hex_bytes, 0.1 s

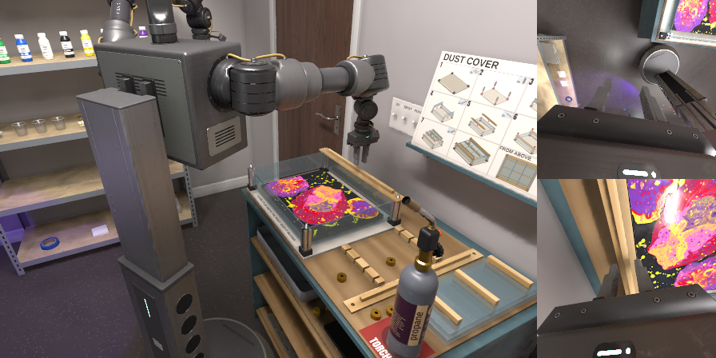R 335 583 1191, 1 100 0, -89 1 -46, 28. L -260 285 1399, 0 100 0, 29 0 -96, 50. Base. Camera 1588, -2 48 88, 100 3 0

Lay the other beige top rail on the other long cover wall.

9398467CA7FD7F66FDBE68008008008008008008B9800800800
